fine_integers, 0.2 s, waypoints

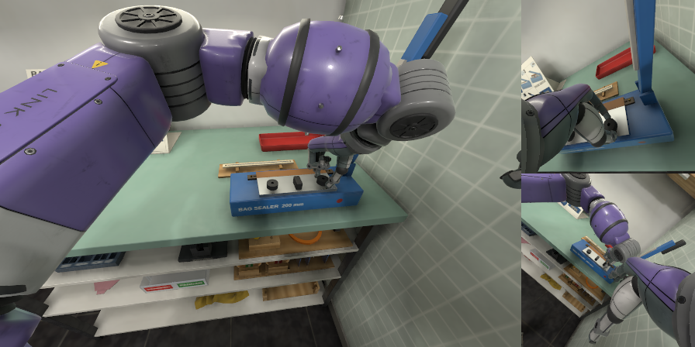R 338 -153 261, 0 0 -100, 80 60 -1, 96, tips 15 -12 123, 21 106 124, 4 106 125, -13 107 122. L 562 12 85, 0 0 -100, -68 -73 0, 13, tips 14 -28 124, 15 -66 126, 6 -44 63, -10 -43 56. Base. Head 22 37. Camera 214 31 339, 74 30 -61, 37 -93 0
33834,-15252,26077,-14052,-28085,89,9600,1497,-1205,12306,2109,10565,12424,397,10633,12532,-1252,10669,12163,56243,1236,8519,29227,-11453,18,1280,1356,-2755,12407,1486,-6622,12580,621,-4448,6325,-989,-4258,5595,0,0,0,3803,6509

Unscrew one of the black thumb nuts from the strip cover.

33809,-15172,26100,-14055,-28090,91,9600,1492,-1200,12307,2113,10562,12425,393,10631,12533,-1256,10666,12164,56220,1242,8524,25587,-18182,8,1582,1356,-2455,12407,1486,-6822,12580,618,-4455,6325,-987,-4261,5587,2,9,2,3799,6508
